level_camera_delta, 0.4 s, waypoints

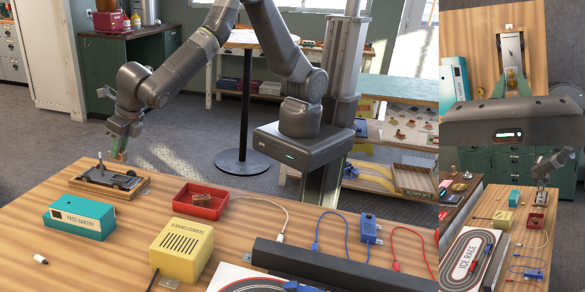R -274 429 854, -33 94 11, 34 1 94, 23. Base. Camera 547, 1 43 90, 100 -2 0

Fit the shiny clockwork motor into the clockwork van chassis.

R500543501500500500487 B500500500
